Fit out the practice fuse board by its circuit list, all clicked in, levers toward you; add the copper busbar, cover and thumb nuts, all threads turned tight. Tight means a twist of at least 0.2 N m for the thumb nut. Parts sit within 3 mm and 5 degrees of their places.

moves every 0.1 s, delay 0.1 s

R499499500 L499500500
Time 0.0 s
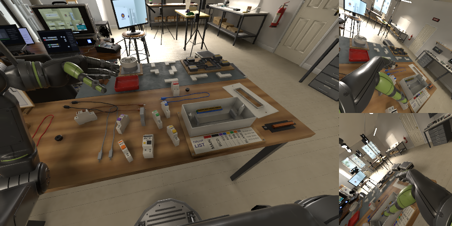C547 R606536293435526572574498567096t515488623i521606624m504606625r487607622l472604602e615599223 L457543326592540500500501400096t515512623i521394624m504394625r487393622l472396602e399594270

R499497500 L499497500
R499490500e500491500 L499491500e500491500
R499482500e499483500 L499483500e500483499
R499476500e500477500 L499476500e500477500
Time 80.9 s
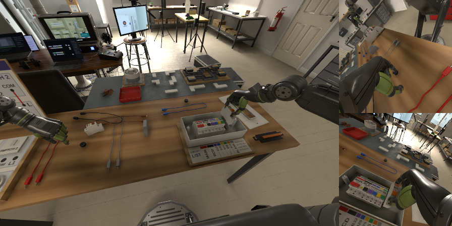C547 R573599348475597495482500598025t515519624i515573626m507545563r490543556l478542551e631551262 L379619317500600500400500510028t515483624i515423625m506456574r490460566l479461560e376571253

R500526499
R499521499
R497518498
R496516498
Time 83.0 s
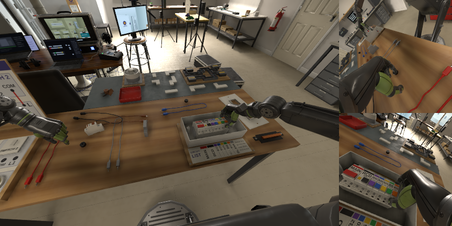C547 R572618347476597496482500598025t514518624i515572625m507545563r490543556l478542551e630552264 L379619317500600500400500509028t515483624i515423625m506456574r490460566l479461560e376571252

hold
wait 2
Rt502512498i501487497
R498496498t500501500i500499500
R498495498t500498500i500502500
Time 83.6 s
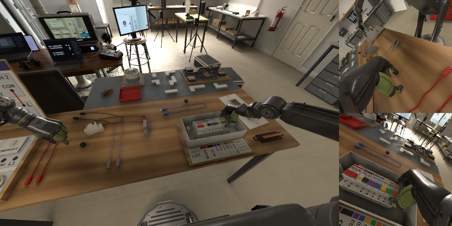C547 R572618347476597496482500598025t514519624i515573626m507545563r490543556l478542551e630552264 L379619317500600500400500509028t515483624i515423625m506456574r490460566l479461560e376571252

R499493499t501496500i501504500
R499482499t501490500i501510500m500499503r500499502l500499501
R497471499t501488500i501512499m500499506r500500504l501497503
R483463501t501493500i500508499r500499505l500499504
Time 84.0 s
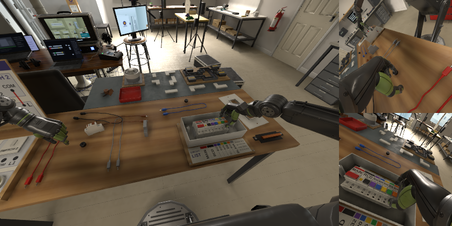C547 R571615347476597496482500598033t514514624i515579626m507545563r490543556l478542551e630552264 L379619317500600500400500509028t515483624i515423625m506456574r490460566l479461560e376571252

R466463502m500500506r500497505l500499503
R449475503499501500500m500500506r500497504l501499506
R439490504i500499500r500498503
R435497503500501501500r500500502e474496548
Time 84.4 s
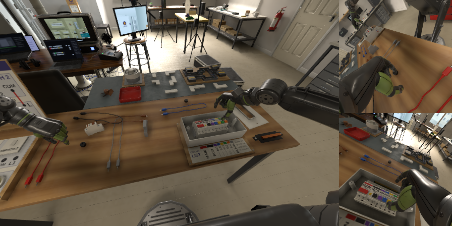C547 R558601348476597496483500599043t515507624i515587625m507544571r490540562l478539556e627550271 L379619317500600500400500510028t515483624i515423625m506456574r490460566l479461560e376571253

R435499501500502501500r500500502e469496549
R436498500m500500501e464496548
R436499499500501500500e459499547
R437498498500502500500r500501501e454500544
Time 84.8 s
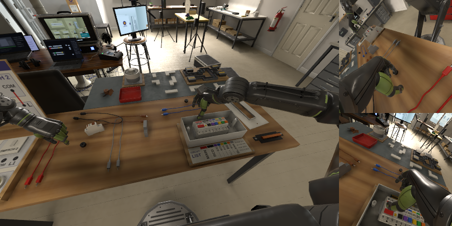C547 R530600349475597496485500599043t515507624i515586625m507544574r490540565l479539559e615548292 L379619317500600500400500510028t515483624i515423625m506456574r490460566l479461560e376571252

R436498497e447497541
R436500496
R436499495500501500500
R436497494500502501500
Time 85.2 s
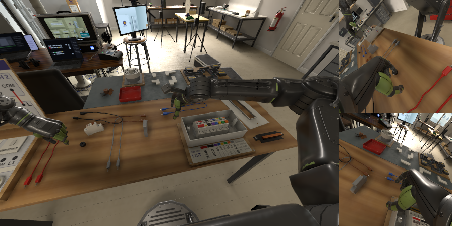C547 R503600349475597496487501599043t515507624i515586625m507544574r490540566l479539559e593547309 L379619317500600500400500510028t515483624i515423625m506456574r490460566l479461560e376571252

R438500493e439501520
R444505493e442503514
R454510494501501501500e452507509
R472516496e469509504
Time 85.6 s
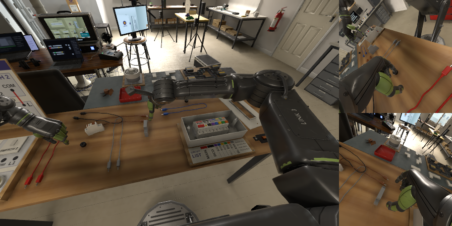C547 R476601347475597496488501599043t515507624i515586625m507544574r490540566l479539559e568549318 L379619317500600500400500509028t515483624i515423625m506456574r490460566l479461560e377571252

R487517497e484511501
R497510498500500500500
hold
hold
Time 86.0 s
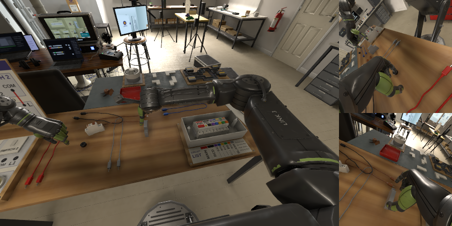C547 R468607345475597497489500599043t515507624i515586625m507544574r490540566l479539559e560552319 L379619317500600500400500510028t515483624i515423625m506456574r490460566l479461560e377571252

hold
hold
hold
R503499500
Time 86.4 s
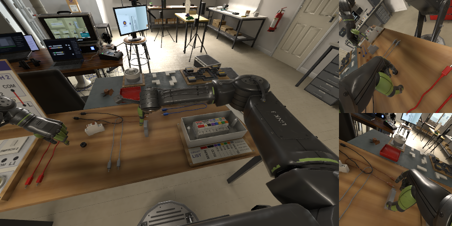C547 R467608345475597497489500599043t515507624i515586625m507544574r490540566l479539559e559553319 L379620317500600500400500509028t515483624i515423625m506456574r490460566l479461560e377571252

hold
hold
hold
R504508499t500505500i500493500
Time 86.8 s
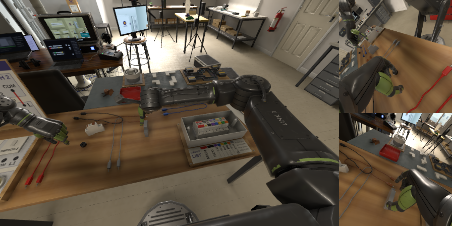C547 R468608346475597497489500599043t515507624i515586625m507544574r490540566l479539559e560553319 L379620317500600500400500509028t515483624i515423625m506456574r490460566l479461560e377571252

R507518500501500499500
R508526500t500505500
R506529500501500499500t500504500i500495500
R504524500t500504500
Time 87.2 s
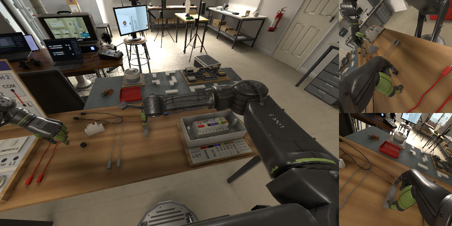C547 R470617346476597498489500599034t515512624i515579625m507544574r490540566l479539559e561557319 L379620317500600500400500509028t515483624i515423625m506456574r490460566l479461560e377571252

R502516499t500504500i500496500e496506500
R501508499t500504500i500496500e497502500
Rt500504500i500496500
Rt500504500i500499500
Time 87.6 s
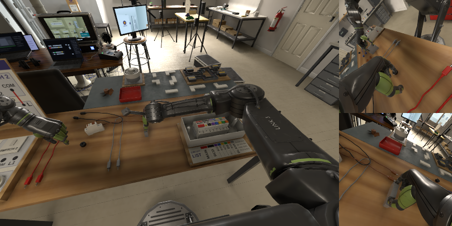C547 R470623346476597498489499599028t515516624i515575625m507544574r490540566l479539559e560560318 L379619317500600500400500510028t515483624i515423625m506456574r490460566l479461560e377571252

Rt501507499i501494499m500500499r500500499
Rt501515497i501485497m500500497r500500497l500500498
Rt502522496i503478495
Rm500500497r500500497l501500497
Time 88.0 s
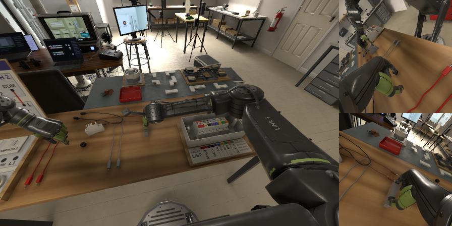C547 R470623346476597498489499599025t515519624i515574625m507544572r490540564l479539558e560560318 L379619317500600500400500509028t515483624i515423625m506456574r490460566l479461560e377571252

Rt502523495i503477494m500500497r500500497
Rm500500497l501501497
Rm500500497r500500497
R501496499
